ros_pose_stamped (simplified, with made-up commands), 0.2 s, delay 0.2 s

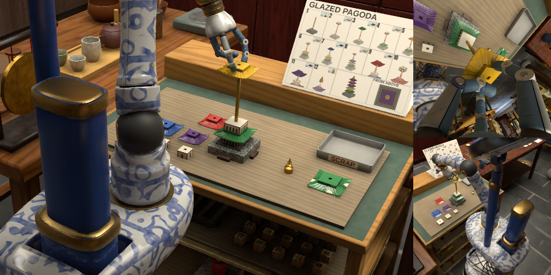R 507 -6 1092, 0 -46 -89, 1 -89 46, 38, tips 0 16 116, 30 13 149, -29 12 149. Base. Camera -944 -722 1777, 76 42 -50, 50 -87 4
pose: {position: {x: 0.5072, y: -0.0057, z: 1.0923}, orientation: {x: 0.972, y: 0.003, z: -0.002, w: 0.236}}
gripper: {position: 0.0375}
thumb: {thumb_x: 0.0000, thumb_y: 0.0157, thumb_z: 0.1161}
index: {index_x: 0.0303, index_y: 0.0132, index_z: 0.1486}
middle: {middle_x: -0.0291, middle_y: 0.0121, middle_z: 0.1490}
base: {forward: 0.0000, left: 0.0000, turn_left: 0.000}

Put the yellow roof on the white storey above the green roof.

pose: {position: {x: 0.5074, y: -0.0092, z: 1.0726}, orientation: {x: 0.968, y: 0.008, z: -0.010, w: 0.250}}
gripper: {position: 0.0229}
thumb: {thumb_x: 0.0000, thumb_y: 0.0154, thumb_z: 0.1169}
index: {index_x: 0.0194, index_y: 0.0112, index_z: 0.1462}
middle: {middle_x: -0.0189, middle_y: 0.0109, middle_z: 0.1468}
base: {forward: -0.0001, left: 0.0000, turn_left: 0.000}
